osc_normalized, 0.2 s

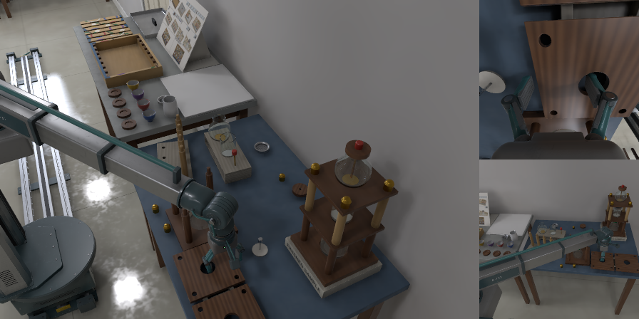R 556 -730 23, 0 0 -100, -100 6 0, 80. Camera 297 -1339 1011, 34 66 -67, 89 -46 -1

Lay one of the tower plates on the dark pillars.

[0.000, 0.000, 0.000, 0.000, 0.000, 0.000, -0.10]
